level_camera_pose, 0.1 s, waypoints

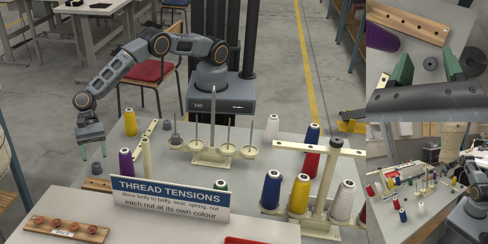R -311 712 929, 21 71 -68, -96 1 -29, 54. Camera 1566, -1 53 85, 100 2 0
R422678482521571432404501471054

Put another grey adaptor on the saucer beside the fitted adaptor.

R422679482
